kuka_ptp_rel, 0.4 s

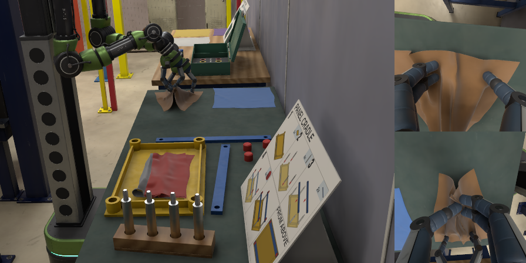R joints -25 -12 120 -16 -72 -155, 421 -96 92, 0 0 -100, -100 0 0, 0, tips 0 -6 142, 12 7 144, -12 7 144. L joints -26 -9 105 -19 -61 -149, 440 77 16, -1 0 -100, 100 1 -1, 72, tips 0 47 145, 12 -43 146, -12 -43 146. Torso joints 717. Base. Camera 639 -1873 668, -6 91 -40, 100 5 -4

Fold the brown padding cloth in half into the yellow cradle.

L: PTP_REL {A1 0.55, A2 0.74, A3 -0.35, A4 0.41, A5 -0.19, A6 -0.73}
L: GRIP(42.5)
L: SET_thumb({thumb_x 0.0, thumb_y -29.6, thumb_z -1.8})
L: SET_index({index_x 0.0, index_y 24.7, index_z -0.5})
L: SET_middle({middle_x 0.0, middle_y 24.0, middle_z -0.6})
